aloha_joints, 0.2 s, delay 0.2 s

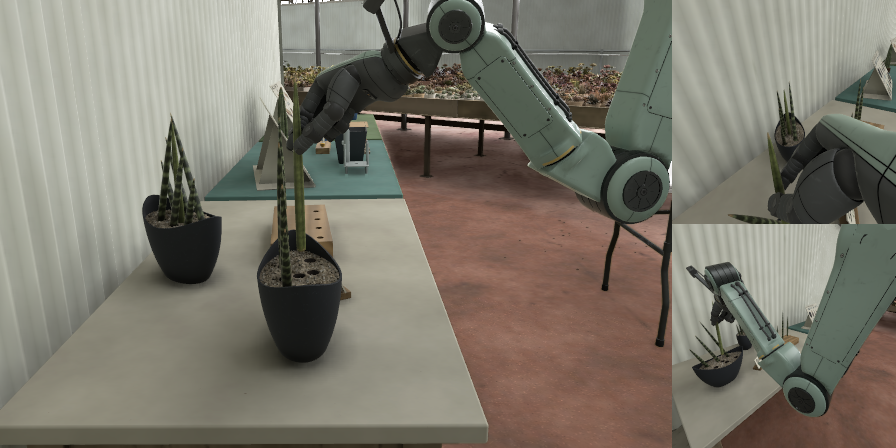R joints -23 8 130 -26 -89 77, 611 147 312, 52 42 -74, 63 -78 1, 0, tips 20 43 148, 22 66 150, 8 54 76, -14 52 67. Torso joints 765. Base. Camera 360 927 437, 24 -93 -29, -97 -24 -2
[-0.401, 0.137, 2.271, -0.449, -1.553, 1.342, 0.00, 0.020, 0.043, 0.148, 0.022, 0.066, 0.150, 0.008, 0.054, 0.076, -0.014, 0.052, 0.067, 0.765, 0.000, 0.000, 0.000]

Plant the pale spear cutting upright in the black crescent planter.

[-0.413, 0.116, 2.231, -0.446, -1.501, 1.376, 0.00, 0.022, 0.054, 0.144, 0.023, 0.056, 0.146, 0.008, 0.054, 0.076, -0.014, 0.052, 0.067, 0.765, 0.000, 0.000, 0.000]
